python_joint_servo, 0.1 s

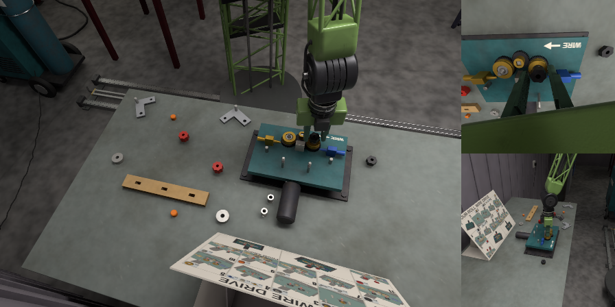R joints 4 51 109 0 20 -169, 821 -51 941, 0 0 -100, 25 97 0, 34. Torso joints 816. Base. Camera 1264 -305 1648, -54 3 -84, 20 97 -10
arm.servo_j([0.067, 0.882, 1.910, 0.000, 0.352, -2.956])
arm.gripper.move(0.034)
torso.move(0.816)
base.move(0.000, 0.000, 0.000)

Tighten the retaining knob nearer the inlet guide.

arm.servo_j([0.067, 0.882, 1.910, 0.000, 0.352, -2.947])
arm.gripper.move(0.015)
